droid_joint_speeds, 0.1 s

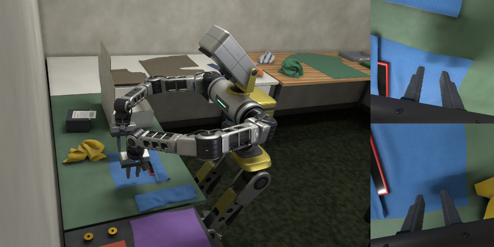R joints 75 32 -78 82 -97 85 -41, 510 -127 44, 0 18 -98, 100 -1 0, 28. L joints 95 20 -110 76 -74 66 -39, 515 60 45, 0 -18 -98, 100 -1 0, 28. Torso joints 356. Base. Camera 790 1038 895, -38 -78 -50, -92 38 11

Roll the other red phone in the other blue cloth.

[0.06, -0.27, 0.00, -0.61, 0.02, -0.02, -0.34, 0.75, -0.13, -0.21, 0.07, -0.60, 0.08, 0.12, -0.36, 0.75, 0.000, 0.000, 0.000, 0.00]
